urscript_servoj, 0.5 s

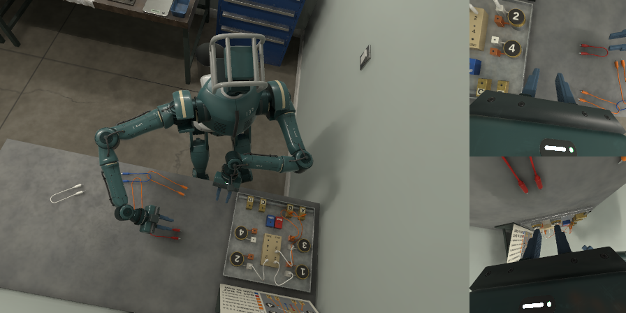R joints 96 77 -116 86 153 -56 88, 474 -346 908, 27 77 -58, -94 34 1, 27. L joints 86 6 -82 108 57 -89 72, 422 -104 984, 48 -24 -84, -45 -89 0, 33. Torso joints 356. Base. Camera 739 -274 2203, -38 20 -91, 22 97 12
servoj([1.6668, 1.3512, -2.0210, 1.5094, 2.6728, -0.9807, 1.5381]) # right
rq_move(193) # right
servoj([1.5079, 0.1044, -1.4272, 1.8776, 1.0021, -1.5521, 1.2595]) # left
rq_move(179) # left
set_torso([0.356])
set_base([0.000, 0.000, 0.0000])

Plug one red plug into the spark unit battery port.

servoj([1.3125, 1.2562, -1.8262, 1.4220, 2.7379, -0.8751, 1.3786]) # right
servoj([1.5060, 0.1050, -1.4292, 1.8779, 0.9998, -1.5502, 1.2599]) # left
set_torso([0.357])
set_base([0.000, 0.000, 0.0001])
